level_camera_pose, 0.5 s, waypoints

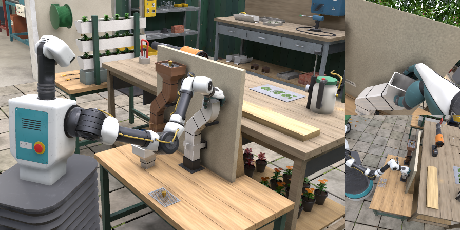R 204 647 1801, -7 89 45, 77 -24 59, 49, tips 15 15 125, 21 79 125, 4 78 125, -13 77 121, -28 77 109. Base. Camera 1059, 1 37 93, 100 -2 0
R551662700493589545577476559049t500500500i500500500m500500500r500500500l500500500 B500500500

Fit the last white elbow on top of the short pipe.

R551662700493589544577477559070t500488500i500511500m500511500r500511500l500511500
